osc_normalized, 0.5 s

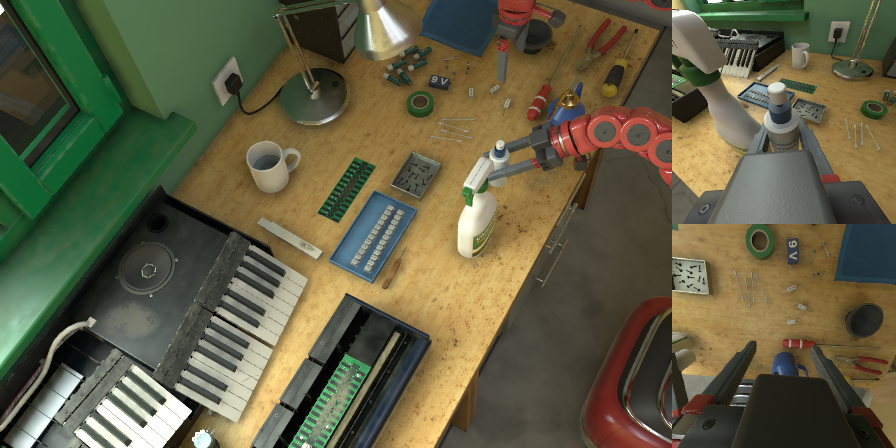R 678 -181 181, 0 0 -100, 0 -100 0, 80. L 610 47 142, 76 46 -47, 52 -85 1, 37. Camera 269 875 1527, 34 -36 -87, -85 -52 -12

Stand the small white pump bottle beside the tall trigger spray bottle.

[0.000, 0.001, 0.000, 0.000, 0.000, 0.000, -1.00, -0.290, 0.166, -0.384, -0.005, -0.007, 0.360, 0.22]
